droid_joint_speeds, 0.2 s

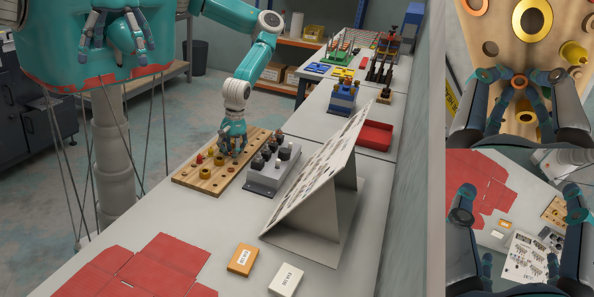R joints 96 60 -63 103 110 -103 -22, 416 -199 1242, 0 0 -100, 0 100 0, 126, tips 0 -73 123, 72 0 123, 0 72 123, -72 0 123. L joints 57 52 -90 109 -118 65 -43, 356 228 828, 0 0 -100, -48 -88 0, 25, tips 0 19 123, 20 0 123, 0 -20 123, -20 0 123. Torso joints 547. Base. Camera 1009 -571 1434, -57 65 -50, 73 68 6

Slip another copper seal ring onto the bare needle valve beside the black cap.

[0.00, 0.00, 0.00, 0.00, 0.00, 0.00, 0.00, 0.00, 0.000, 0.000, 0.000, 0.000, 0.000, 0.000, 0.000, 0.000, 0.000, 0.000, 0.000, 0.000, 0.00, 0.00, 0.00, 0.00, 0.00, 0.00, 0.00, 0.86, 0.000, -0.016, 0.000, -0.015, 0.000, 0.001, 0.000, 0.012, 0.001, 0.011, 0.000, 0.000, 0.000, 0.000, 0.000, 0.00]
